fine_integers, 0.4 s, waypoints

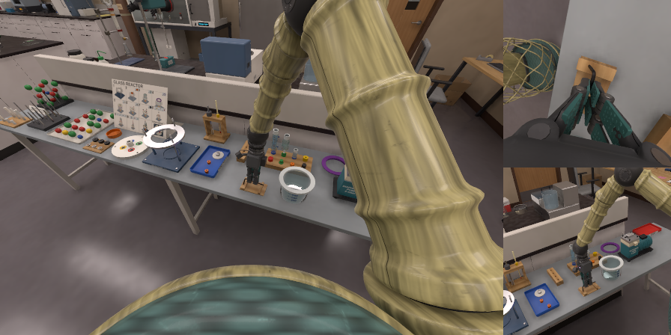R 677 -6 51, -20 8 -98, 92 -32 -22, 4. Base. Head 0 46. Camera 130 -1 694, 70 0 -72, 0 -100 0
67664,-595,5149,-24050,-17154,1764,450,0,0,0,13,8006

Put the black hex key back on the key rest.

68475,-867,3241,-25317,-17949,477,0,2,1,3,18,8003
